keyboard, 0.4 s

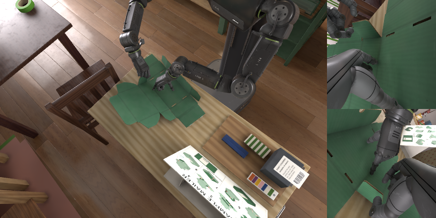R -218 1000 614, -21 96 -19, 67 0 -74, 18, tips 13 18 91, 14 60 92, 5 37 59, -8 34 52, -18 33 47. L -116 1060 554, -1 95 -31, 99 -2 -10, 64, tips 16 10 104, 12 -96 101, 5 -37 62, -8 -33 56, -18 -33 50. Base. Camera 1071, -10 92 38, 99 11 0

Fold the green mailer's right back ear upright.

R> d47 r22 w61 i2 e32 l12 index 1 0 -1 middle 0 -1 1 ring 0 0 3 L> d10 r16 s1 i2 e7 x2 thumb -9 0 0 index 1 11 6
